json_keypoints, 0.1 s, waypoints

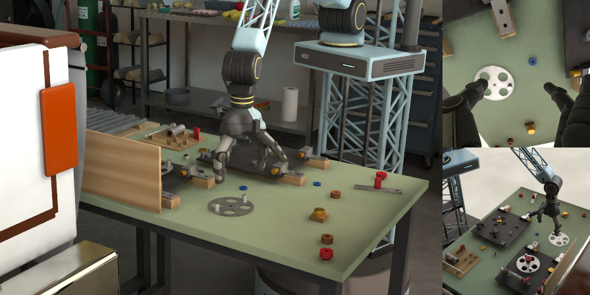R 771 321 80, -3 -1 -100, -100 -2 3, 117, tips 0 -71 176, 30 125 157, 0 69 178, -30 124 157. Base. Camera 1804 1549 674, -59 -75 -32, -79 61 2
{"arm": {"points": [774.6, 322.2, 199.9, 839.5, 322.4, 78.1, 703.0, 320.3, 81.9], "thumb": [0.0, -70.9, 176.3], "index": [30.3, 124.6, 157.0], "middle": [0.0, 69.0, 178.2], "ring": [-30.3, 124.1, 157.1]}, "base": [0.0, 0.0, 0.000]}

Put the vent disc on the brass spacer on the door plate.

{"arm": {"points": [796.3, 337.0, 196.7, 862.1, 337.5, 75.2, 725.1, 335.4, 78.3], "thumb": [0.0, -71.0, 176.4], "index": [30.3, 123.9, 157.4], "middle": [0.0, 69.3, 178.1], "ring": [-30.3, 124.3, 156.9]}, "base": [0.1, 0.0, 0.000]}
